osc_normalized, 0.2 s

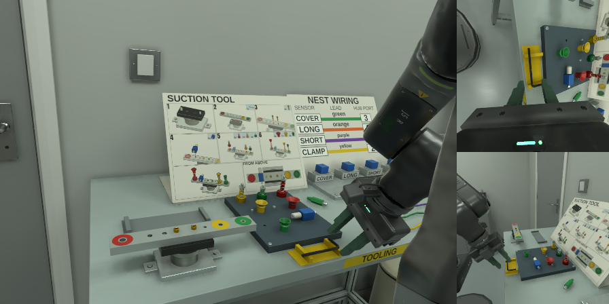R 403 -222 48, 48 11 -87, 87 1 49, 36. Base. Camera 18 194 364, 88 -38 -29, -37 -92 7

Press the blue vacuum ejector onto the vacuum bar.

[0.158, -0.033, 0.090, -0.048, 0.198, 0.000, 0.24, 0.000, 0.000, 0.000]
